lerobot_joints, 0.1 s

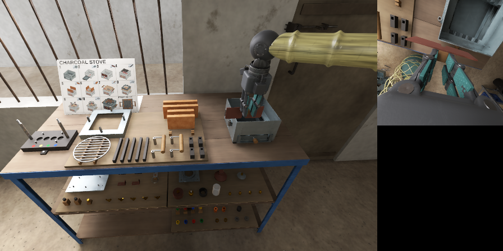R joints 134 57 53 112 -70 -83 51, 666 -324 225, 1 0 -100, -9 -100 0, 21. Torso joints 579. Base. Head -9 39. Camera 135 -14 618, 76 -12 -64, -15 -99 0
{"j1.pos": 133.6, "j2.pos": 57.4, "j3.pos": 52.7, "j4.pos": 112.1, "j5.pos": -69.7, "j6.pos": -82.6, "j7.pos": 51.2, "grip.pos": 19, "t1.pos": 578.6, "forward.pos": 0.0, "left.pos": 0.0, "turn_left.pos": 0.0, "pan.pos": -8.7, "tilt.pos": 39.5}

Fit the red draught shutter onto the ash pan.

{"j1.pos": 134.4, "j2.pos": 63.2, "j3.pos": 50.2, "j4.pos": 113.9, "j5.pos": -73.0, "j6.pos": -84.0, "j7.pos": 48.2, "grip.pos": 0, "t1.pos": 577.9, "forward.pos": 0.0, "left.pos": 0.0, "turn_left.pos": 0.0, "pan.pos": -8.5, "tilt.pos": 39.5}
